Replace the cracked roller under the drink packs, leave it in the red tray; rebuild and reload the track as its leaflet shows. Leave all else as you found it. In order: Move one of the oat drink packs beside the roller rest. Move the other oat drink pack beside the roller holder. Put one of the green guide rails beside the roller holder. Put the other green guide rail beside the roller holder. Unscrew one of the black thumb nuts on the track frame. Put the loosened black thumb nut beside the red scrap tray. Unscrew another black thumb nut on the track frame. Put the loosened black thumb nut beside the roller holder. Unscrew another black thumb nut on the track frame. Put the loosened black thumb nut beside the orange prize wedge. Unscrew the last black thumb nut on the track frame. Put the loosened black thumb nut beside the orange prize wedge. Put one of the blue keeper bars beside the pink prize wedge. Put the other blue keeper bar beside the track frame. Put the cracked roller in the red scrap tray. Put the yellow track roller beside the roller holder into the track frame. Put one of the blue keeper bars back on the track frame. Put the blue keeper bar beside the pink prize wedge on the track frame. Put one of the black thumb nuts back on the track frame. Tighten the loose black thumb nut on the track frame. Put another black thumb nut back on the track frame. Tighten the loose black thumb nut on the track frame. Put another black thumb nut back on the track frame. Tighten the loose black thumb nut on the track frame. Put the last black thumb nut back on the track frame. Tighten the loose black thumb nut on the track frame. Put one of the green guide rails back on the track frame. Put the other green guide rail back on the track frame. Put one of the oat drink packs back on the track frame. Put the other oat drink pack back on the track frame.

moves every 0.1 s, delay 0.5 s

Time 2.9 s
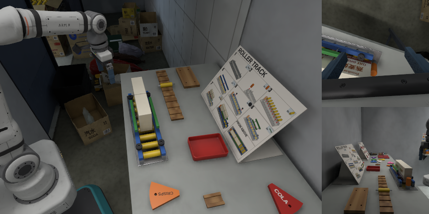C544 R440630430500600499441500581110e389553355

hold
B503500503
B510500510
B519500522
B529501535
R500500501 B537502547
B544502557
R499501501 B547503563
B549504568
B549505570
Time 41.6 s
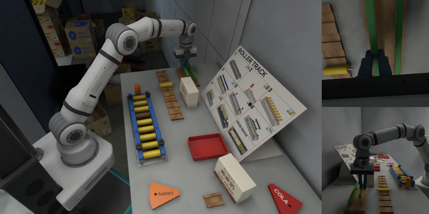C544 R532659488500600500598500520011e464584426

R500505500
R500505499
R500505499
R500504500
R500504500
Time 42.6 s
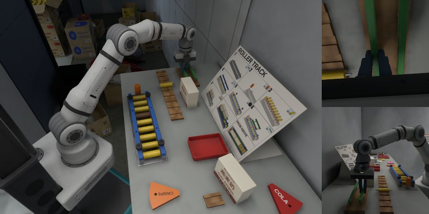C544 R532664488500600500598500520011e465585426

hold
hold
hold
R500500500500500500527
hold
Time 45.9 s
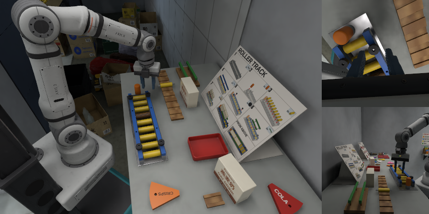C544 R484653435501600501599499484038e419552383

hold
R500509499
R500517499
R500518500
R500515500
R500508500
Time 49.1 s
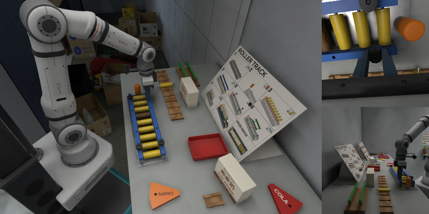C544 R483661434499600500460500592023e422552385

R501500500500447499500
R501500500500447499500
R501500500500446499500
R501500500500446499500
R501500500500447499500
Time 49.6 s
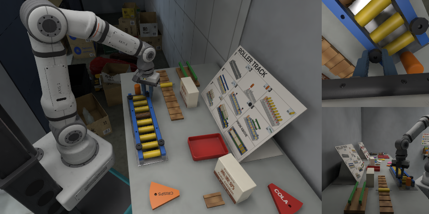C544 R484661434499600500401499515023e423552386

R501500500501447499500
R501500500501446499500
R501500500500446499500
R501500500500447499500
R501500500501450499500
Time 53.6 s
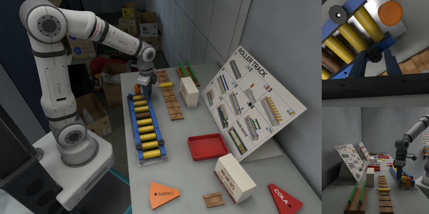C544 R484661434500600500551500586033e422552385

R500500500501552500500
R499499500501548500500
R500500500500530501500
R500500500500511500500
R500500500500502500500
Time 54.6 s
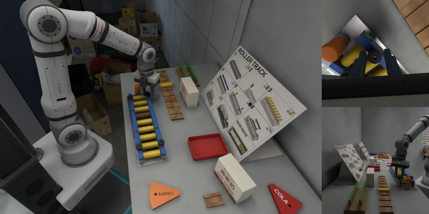C544 R484661434500600500591500459033e422552385

hold
hold
R501500500500496500500
R501500500500476500500
R501500500500456500500
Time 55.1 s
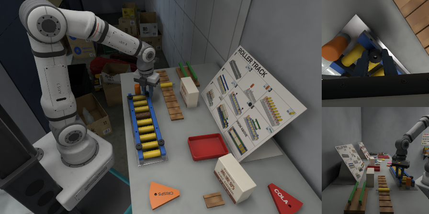C544 R484661434500600500591500459024e422552385

R501500500500446499500
R501500500500444499500
R501500500500444499500
R501500500500444499500
R501500500500444499500
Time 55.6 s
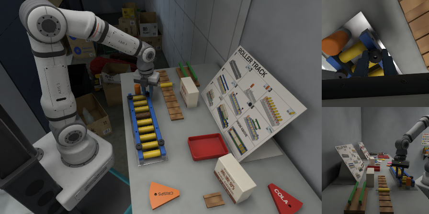C544 R484661434500600500600500492023e422552385

R501500500500444499500
R501500500500445499500
R501500500500445499500
R501500500500444499500
R501500500500444499500
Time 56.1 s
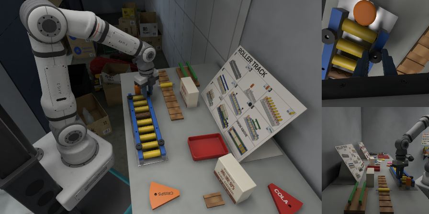C544 R483661434499600500556500583023e423552385

R501500500501444499500
R501500500501445499500
R501500500501445499500
R501500500500444499500
R501500500500444499500
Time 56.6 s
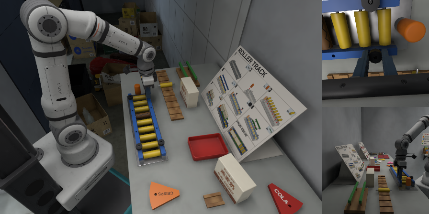C544 R483661434499600499456500590023e423552386

R501500500500445499500
R501500500500445499500
R501500500500444499500
R501500500501444499500
R501500500501445499500
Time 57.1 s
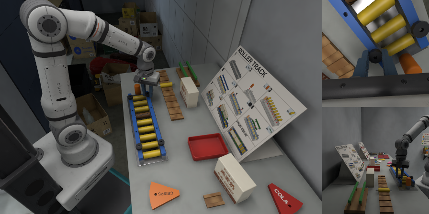C544 R484661434499600500400499507023e422552386

R501500500500445499500
R501500500500444499500
R501500500500444499500
R501500500500448499500
R501500500500468499500
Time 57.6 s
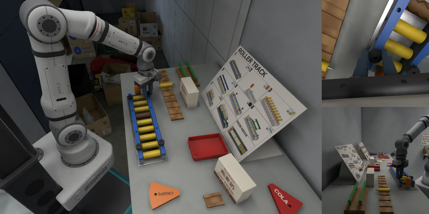C544 R484661434500600500444500417023e422552385

R501500500500489499500
hold
hold
R501500500501500500510
hold
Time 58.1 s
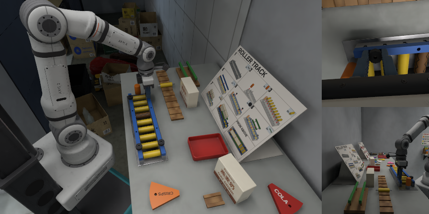C544 R484661434500600500530500405023e422552385

hold
hold
hold
hold
R499500500500512500500
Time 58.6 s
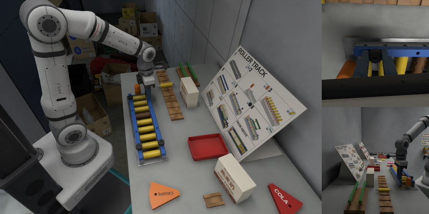C544 R484661434499600500532500405025e422552385

R499500500500533500500
R500500500500547500500
R500500500500551500500
R500500500500552500500
R500499500500552500500
R500499500500552501500
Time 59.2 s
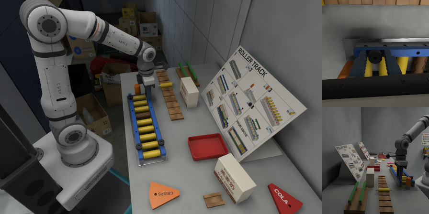C544 R484661434500600500518500402033e422552385

R500500500500552501500
R500500500500552500500
R500500500500552500500
R500500500500552500500
R500500500500552500500
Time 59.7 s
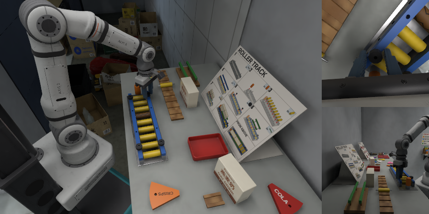C544 R484661434500600500429500429033e422552385

R500500500500552500500
R500500500501552500500
R500500500501552501500
R500499500500552501500
R500500500500552500500
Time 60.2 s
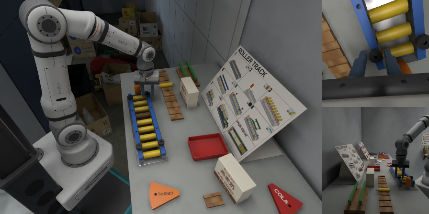C544 R484661434500600500402500520033e422552385

R500500500500551500500
R500500500500551500500
R500500500500552500500
R500500500501552500500
R500499500501552500500
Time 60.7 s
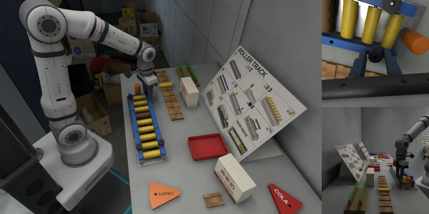C544 R484661434500600500462500593033e422552385

R500500500500552501500
R500500500500552501500
R500500500500552500500
R500499500500552500500
R500500500500552500500
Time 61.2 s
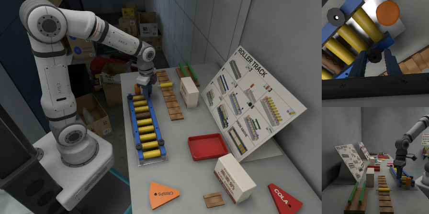C544 R484661434500600500555500583033e422552385

R500500500500552500500
R499500500500540500500
R500500500500519500500
hold
hold
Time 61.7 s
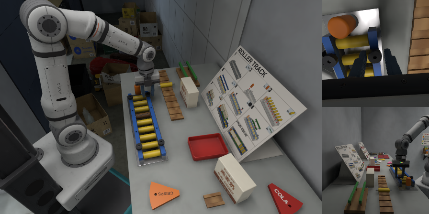C544 R484661434500600500600500500033e422552386

hold
R500499500500500500481
hold
hold
hold
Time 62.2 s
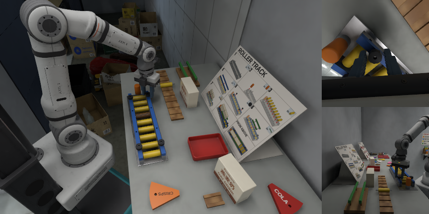C544 R484661434500600500589500455033e423552386

R500500499
hold
R500500499500488500500
R500500499500465499500
R500500499500449499500
R500500499500445500500
R501500499500444499500
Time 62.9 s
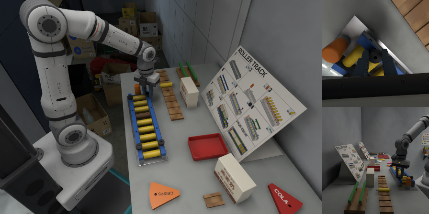C544 R484661434500600500589500455023e422552385

R501500499500444499500
R501500499500444499500
R501500499500444499500
R501500499500444499500
R501500500500444499500
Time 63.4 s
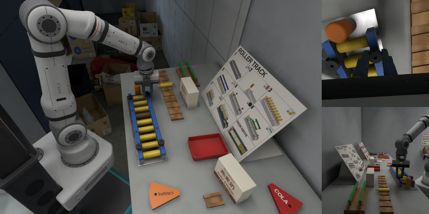C544 R483661434500600500596500528023e422552385

R502500500500444499500
R502500500500444499500
R502500500500444499500
R502500500500444499500
R502500501500443499500
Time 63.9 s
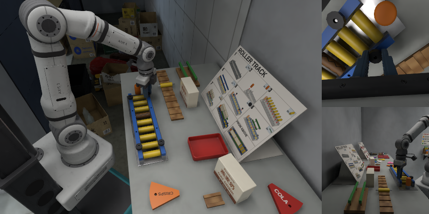C544 R483661434499600500524500597023e422552385

R501500501500443499500
R501500501500444499500
R501500501500444499500
R501500501501444499500
R501500501500444499500
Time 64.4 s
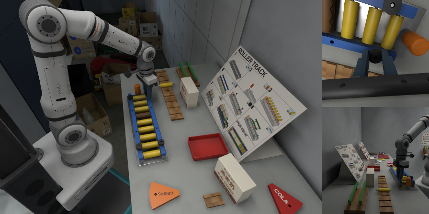C544 R483661434499600500428500569023e422552385

R501500501500444499500
R500500501500444499500
R500500501500444499500
R500500501500445500500
R500500501500445500500
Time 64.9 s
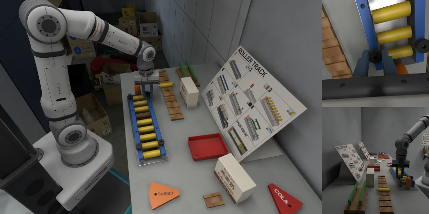C544 R484661434500600500404500471023e422552385

R500500500501445500500
R500500500501457500500
R500500500500479500500
hold
hold
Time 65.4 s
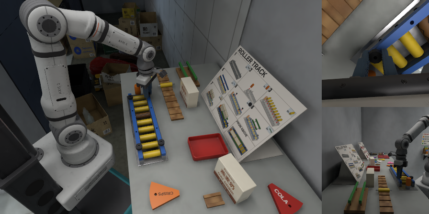C544 R484661434500600499477499403023e422552385

R500500500501500500510
hold
hold
hold
R500500500500504500500
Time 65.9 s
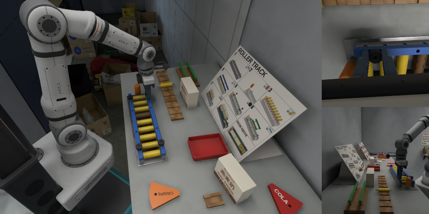C544 R484661434500600500526500404023e422552385

R500500500500522500500
R500500500500541500500
R500500500500550500500
R500500500500552500500
R500500500500552500500
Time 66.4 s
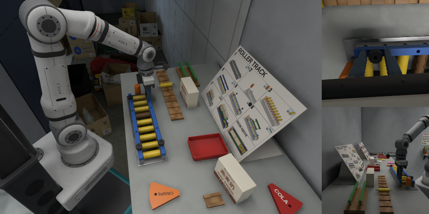C544 R484661434500600500526500403033e422552385

R500500500500552501500
R500500500500552501500
R500500500500552500500
R499499500500552500500
R499499500500552500500
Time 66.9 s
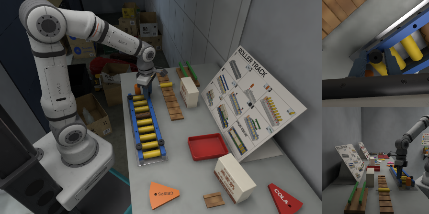C544 R484661434500600500448500414033e422552385

R500500500500552500500
R500500500500552500500
R500500500501552501500
R500500500501552501500
R500500500500552500500
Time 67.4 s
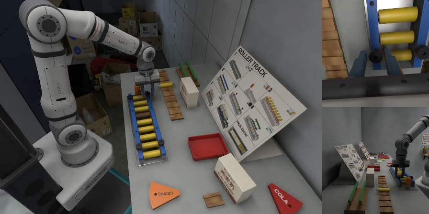C544 R484661434500600500400500496033e422552385

R500500500500551500500
R500500500500551500500
R500500499500552500500
R500500500500552500500
R500499500501552500500
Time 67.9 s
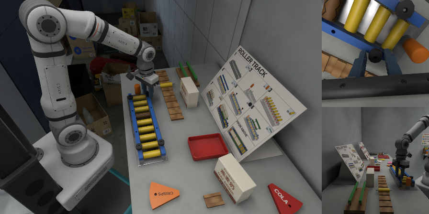C544 R484661434500600500441500581033e422552385

R500499500501552500500
R500500500500552501500
R500500500500552501500
R500500500500552500500
R500500500500552500500
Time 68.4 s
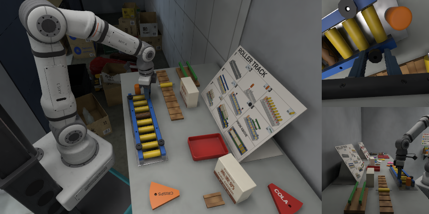C544 R484661434500600500534500594033e422552385

R500500500501552500500
R500500500500552500500
R500499500500548500500
R500500500500530500500
hold
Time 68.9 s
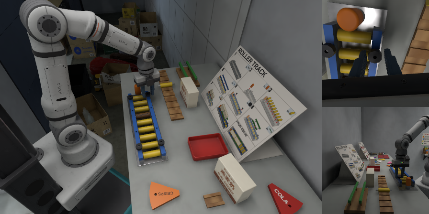C544 R484661434500600500597500524033e422552385

hold
R500500500500500500500
hold
R500500500500500500481
hold
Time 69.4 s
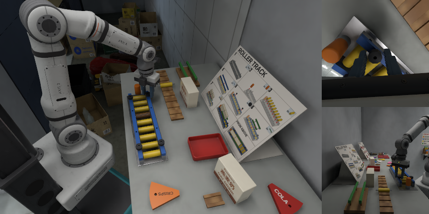C544 R484661434500600500587500451033e422552385

hold
hold
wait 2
R501499500500496500500
R501499500500477500500
R501499500500456499500
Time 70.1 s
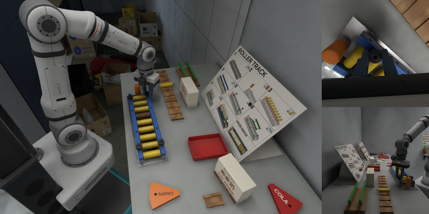C544 R484661434500600500587500450024e422552385

R501499500500446499500
R501499500500444500500
R501499500500444499500
R501499500500444499500
R501499500500444499500
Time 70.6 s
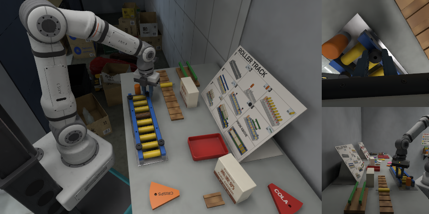C544 R484661434500600500598500482023e422552385

R501499500500445499500
R501499500500445499500
R501499500500444499500
R501499500500444499500
R501499500500444499500
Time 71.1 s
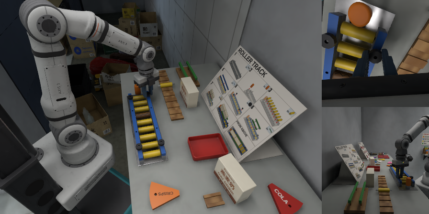C544 R483661434499600500564500576023e422552385

R501499500500445499500
R501499500500445499500
R501499500500444499500
R501499500500444499500
R501499500500445499500
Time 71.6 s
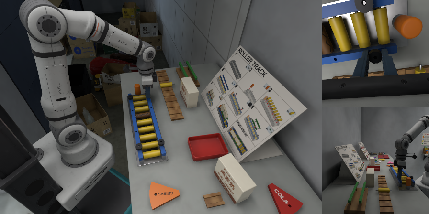C544 R483661434499600500466500594023e422552385

R501499500501445499500
R501499500500444499500
R501499500500444499500
R501499500500445499500
R501499500500445499500
